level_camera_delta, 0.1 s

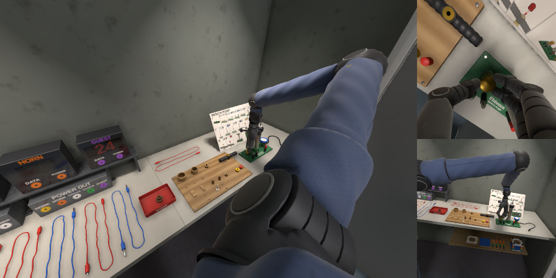R 289 642 845, 0 100 1, 29 -1 96, 22, tips 0 -23 176, 15 22 177, -15 21 177. Base. Head -57 33. Camera 700, 0 55 83, 100 0 0

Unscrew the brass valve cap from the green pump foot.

R501498500500461500485t500526488i500479493m500481493 B500500500
